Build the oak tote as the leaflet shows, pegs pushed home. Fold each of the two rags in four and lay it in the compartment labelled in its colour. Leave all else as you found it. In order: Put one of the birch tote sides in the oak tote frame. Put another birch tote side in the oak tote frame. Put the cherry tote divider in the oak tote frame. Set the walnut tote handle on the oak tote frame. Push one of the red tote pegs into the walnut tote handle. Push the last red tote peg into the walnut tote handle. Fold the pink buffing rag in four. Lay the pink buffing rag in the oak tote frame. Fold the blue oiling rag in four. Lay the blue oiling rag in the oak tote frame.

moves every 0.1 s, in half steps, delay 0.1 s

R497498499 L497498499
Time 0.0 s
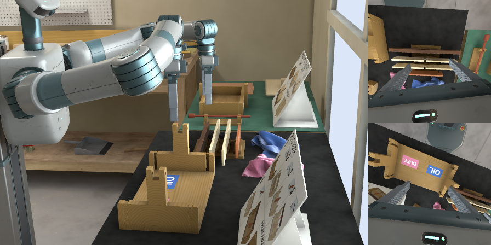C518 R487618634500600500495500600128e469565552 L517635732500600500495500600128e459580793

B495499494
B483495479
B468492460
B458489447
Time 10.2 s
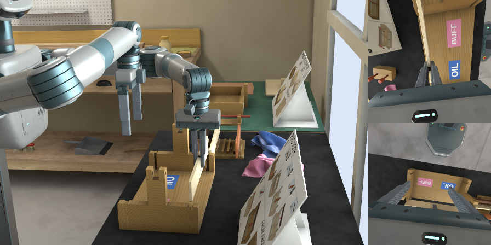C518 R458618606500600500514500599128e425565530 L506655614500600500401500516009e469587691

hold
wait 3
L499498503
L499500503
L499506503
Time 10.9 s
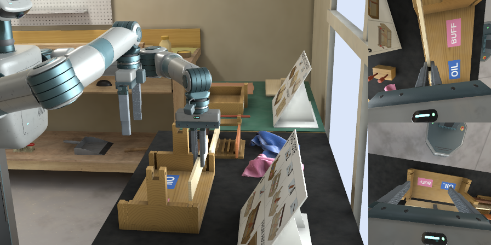C518 R458618606500600500514500599128e425565530 L506655615500600500401500516009e469587692

L498512501
L498520501
L498526501
L498538501
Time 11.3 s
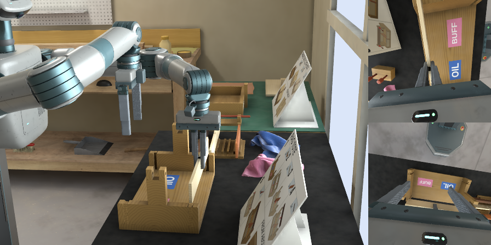C518 R458618606500600500514500599128e425565530 L506657615500600500401500516009e469589692

L498548504
L498558504
L498560504499500498500
L498554501
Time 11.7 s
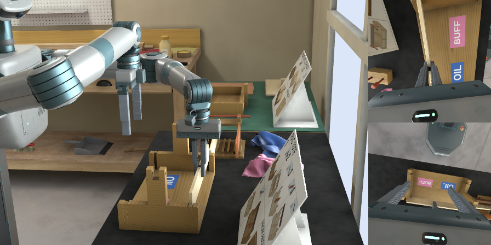C518 R458618606500600500514500599128e425565530 L506665615500600500401500516009e469595692

L497540502
L497524502
L499512503
L499504503
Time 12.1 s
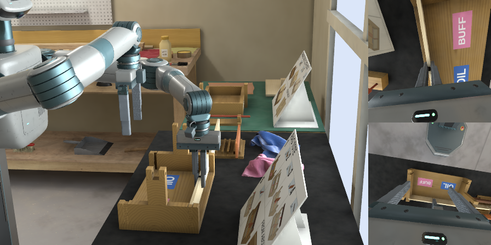C518 R458618606500600500514500599128e425565530 L506672615501600500401501516009e469599692

hold
hold
hold
L498500504500500500520
hold
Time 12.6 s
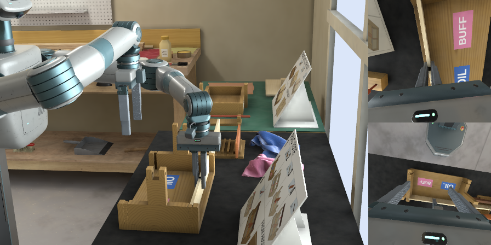C518 R458618606500600500514500599128e425565530 L506673615500600499401500516011e469599692

hold
hold
R495496496499500498500 L497490502
R492494482500500496500 L497478502
R483488454498500492500 L499458505e501476497
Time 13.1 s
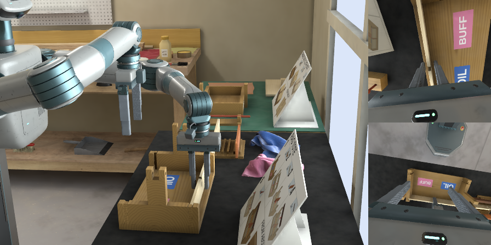C518 R458618606500600500514500599128e424565529 L506673615500600500401500516029e469598692

R473482421498500488500 L501434513e504460507
R465474386497500483500 L504420535
R456470359497500479500 L507418565
R452464343496500477500e349530393 L513432603
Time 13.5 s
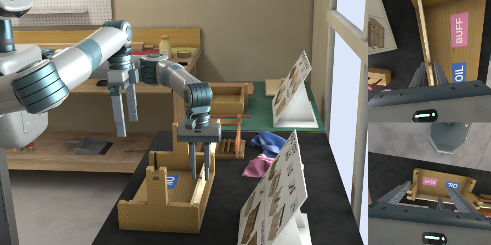C518 R454616592507600499514500599128e410567516 L507663617501600500401501516029e471591697

R450462335495500475500e331532398 L519456639
R449462338495500475500 L524476663501498502500
R453464345494500478500 L525490677e505496649
R459470367495502480500 L527494680e493496654
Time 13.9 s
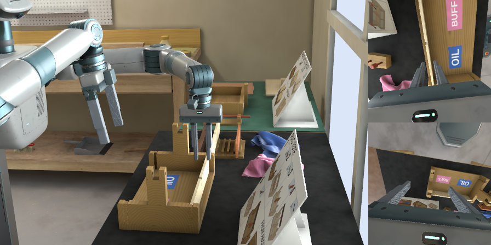C518 R447610565522598498513499599128e382573500 L510656639501600500401501516029e473589720

R466476393496502484500 L526496683e485498651
R477482428 L526496683e478500644
R487488461497500495500 L526498683501498502500e472504636
L528500682e464504631
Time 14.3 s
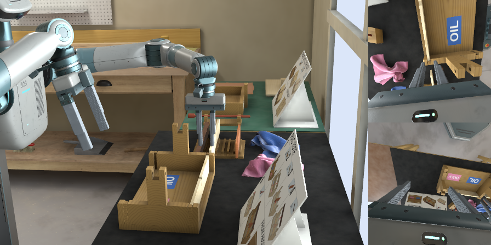C518 R442607549530595497514499599128e368577496 L514655665501600499401501516029e471588739

R498498497 L528502682e461508621
L527502680e455506615
L524504680e456508604
L522508667e454508593
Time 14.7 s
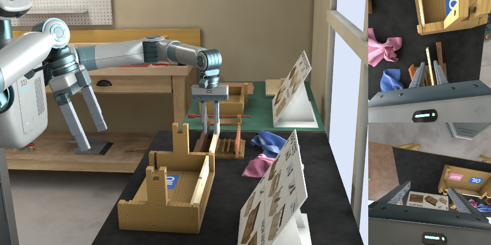C518 R441606547530595496514500599128e366578495 L519656698500600499401500515029e462589765

L520512648502498499500e463506572
L516520613
L511528576
L506528543
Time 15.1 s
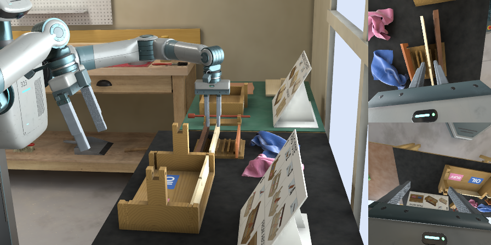C518 R441606547530595496514500599128e366578495 L523658721500600500401500514029e456590776

L502524520
L500516507
L498508501500500500500
L498502501
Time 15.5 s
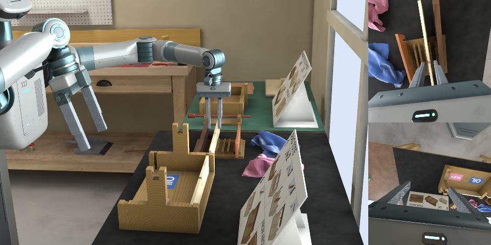C518 R441606547530595496514500599128e366578495 L523662725500600500401500514029e456592777

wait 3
R497498502
R495496503 L499498498
hold
hold
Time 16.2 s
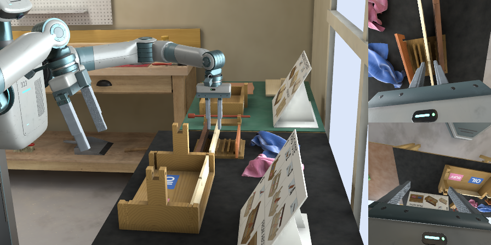C518 R441606547530595496514500599128e366578495 L523662725500600500401500514029e456592777

hold
hold
L498508501
L497520499
L499538498
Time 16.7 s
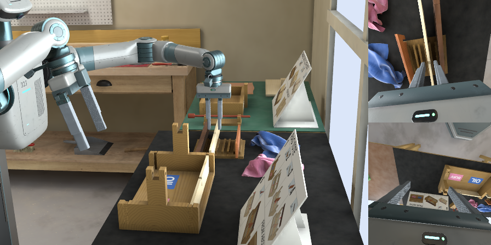C518 R441606547530595496514500599128e366578495 L523664724500600500401500514029e456593777

L499552498
L500558500
L500552500
L500536500
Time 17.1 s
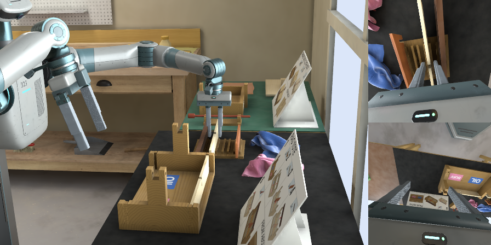C518 R441606547530595496514500599128e366578495 L524671724500600500401500514029e456596776

L498522501
L498510501
hold
hold
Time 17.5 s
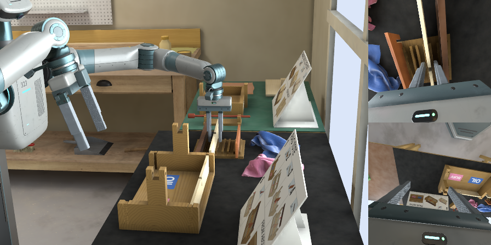C518 R441606547530595496514500599128e366578495 L524675724500600500401500514029e456599776

L498498501500500500471
hold
hold
hold
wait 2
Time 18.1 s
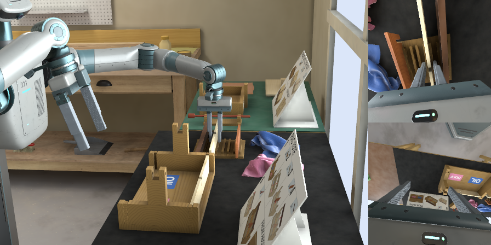C518 R441606547530595496514500599128e366578495 L524675724500600500401500514008e456599776

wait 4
L498490501
L498480501
L497454499500502500500
L494426497500504500500e502462499
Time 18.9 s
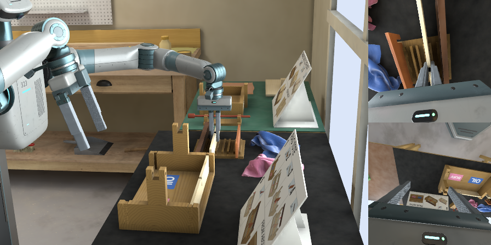C518 R441606547530595496514500599128e366578495 L524673724500600500401500514009e456598776

L491390492500510500500e502444496
L487362485500514500500
L483340478500522500500
L480330470500526500500
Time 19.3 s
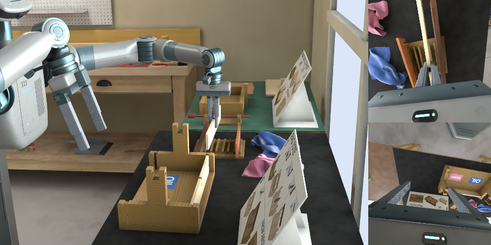C518 R441606547530595496514500599128e366578495 L522654722500600500402500521009e456588776

L474336462500534500500e507424475
L470350455500540500500e508428470
L460380442501552502500e509442467
L452412428501564502500e513458463
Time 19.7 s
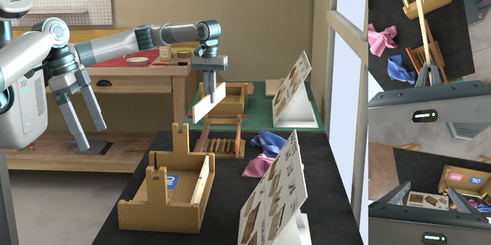C518 R441606547530595496514500599128e366578495 L518628715501600500409500542009e457576773

L444450414501576502500e517476461
L438474404500586500500e518488460
L432490398500592500500e521496456
L431496395498596501500e524500449
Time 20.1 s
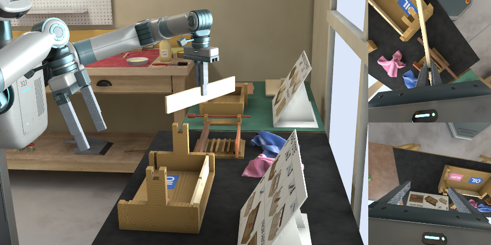C518 R441606547530595496514500599128e366578495 L509622700501600501437500578009e459573767

L430498393498596501500e526500444
L430498393498596501500
L431498395500596500500
L431498395500596500500
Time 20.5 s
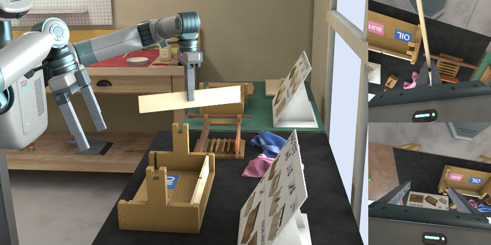C518 R441606547530595496514500599128e366578495 L499622684500600500481500598009e462573760

L431498395500596500500
L431498395499596503500
L431498395499596503500e522496414
L431498395498594501500e515476413
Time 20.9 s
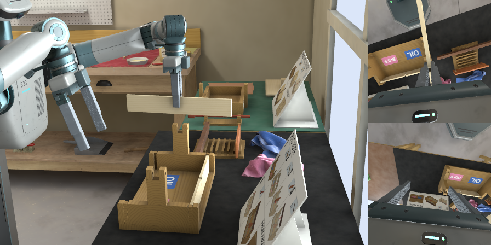C518 R441606547530595496514500599128e366578495 L487622664500600500541500591009e468573745

L431498395500594500500e510472413
L429498396499594498500e509480407
L429498396500596500500e510494400
L432500396498596501500e509504398
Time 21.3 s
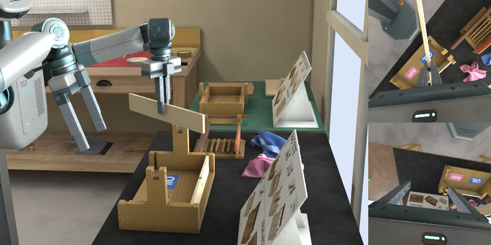C518 R441606547530595496514500599128e366578495 L476622646500600501582499557009e470569730

L436514401498592501500
L440532407498584501500
L448566421498572501500
L455594434500560500500
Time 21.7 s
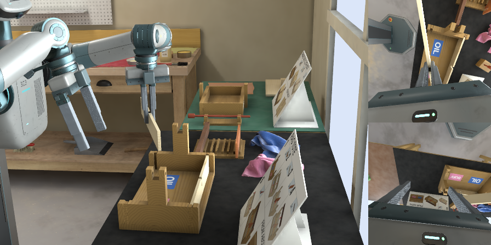C518 R441606547530595496514500599128e366578495 L466627630500600500599500510009e471573714

L465618451499546498500
L473624465499536498500
L481610479497524499500
L489586488498514501500e502552487
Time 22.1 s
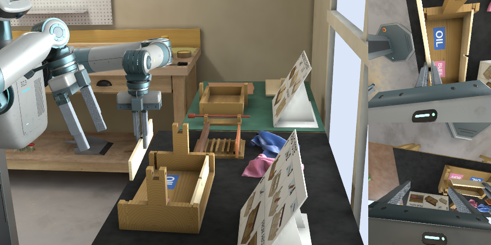C518 R441606547530595496514500599128e366578496 L462647623500600500599500487009e472586707

L493556495
L495532499
hold
hold
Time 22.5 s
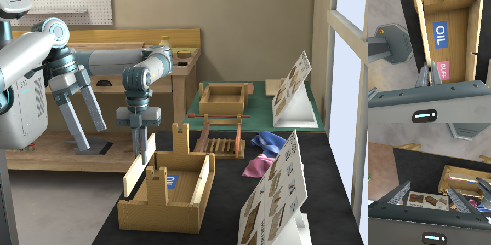C518 R441606547530595496514500599128e366578496 L461654622500600500599500484009e472590706

hold
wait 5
L499500505499502498500
L499502505
L500510507
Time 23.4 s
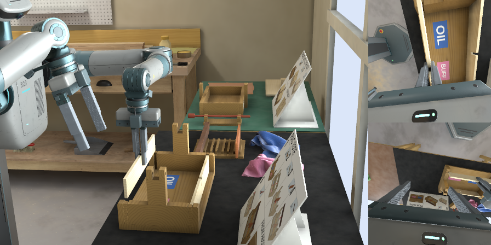C518 R441606547530595496514500599128e366578496 L461655622500600500599500484009e472590706

L500516507499500498500
L501522506
L500528504
L500538504
